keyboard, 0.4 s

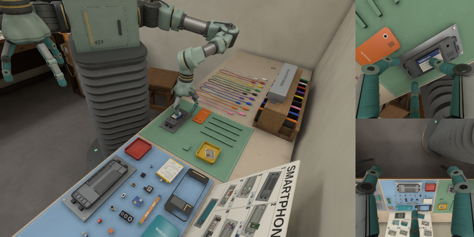R -354 270 486, 0 100 0, 89 0 45, 142, tips 0 -82 147, 71 41 147, -71 41 147. L 55 543 701, -3 100 -6, -56 -6 -83, 70, tips 0 42 145, 38 -22 146, -38 -22 146. Base. Camera 584, 4 65 76, 100 -6 0

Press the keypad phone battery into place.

R> d2 s1 L> a5 r33 s10 z4 thumb 0 3 2
